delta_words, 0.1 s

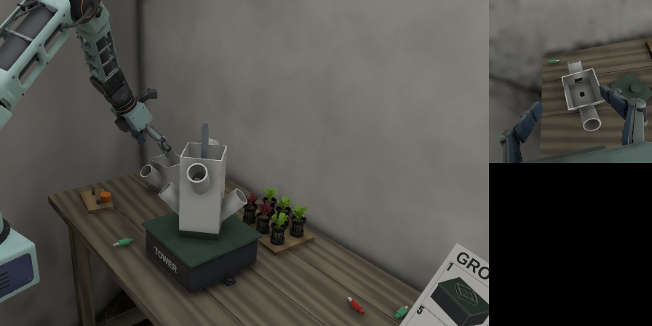R -236 515 1255, 36 83 42, 74 1 -67, 126. Base. Camera 653, 3 40 92, 100 -7 0

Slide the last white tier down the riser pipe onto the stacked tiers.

R left 7 down 4 away 4 tipaway 0 B500500500
